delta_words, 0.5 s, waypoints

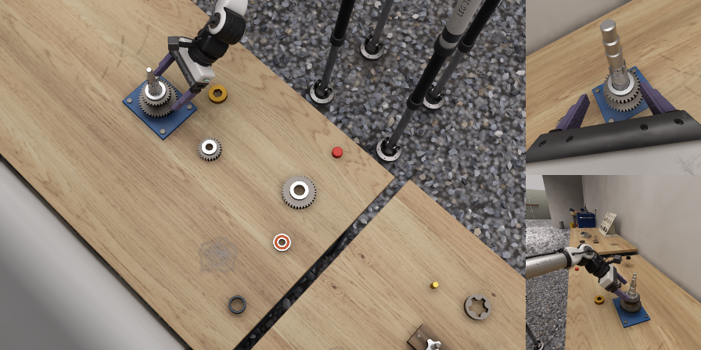R -193 1425 688, -64 69 -35, -47 0 88, 90. Base. Camera 1528, 2 95 32, 100 -2 0

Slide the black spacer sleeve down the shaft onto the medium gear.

R right 89 up 39 near 153 ccw 7 tipleft 1 B500500500
